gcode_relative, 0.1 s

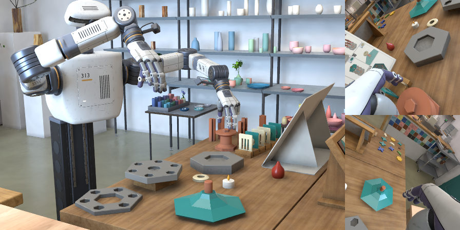R 620 -79 340, 0 0 -100, 100 0 0, 96, tips 15 -12 123, 21 106 124, 4 106 125, -13 107 122, -28 104 102. L 424 428 110, 0 0 -100, -94 33 0, 96, tips 15 12 123, 23 -106 124, 6 -106 125, -10 -40 66, -21 -39 60. Base. Camera 1775 -895 547, -77 60 -21, 62 79 -2

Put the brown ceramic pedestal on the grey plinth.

T2 G91 G1 X-0.1 Y0.6 Z-3.9 A0.0 B-0.1 C-0.5 S96.0
T2 M100 (thumb) 0.0 -2.4 0.5
T2 M100 (index) 1.1 4.1 0.5
T2 M100 (middle) 0.5 2.5 0.0
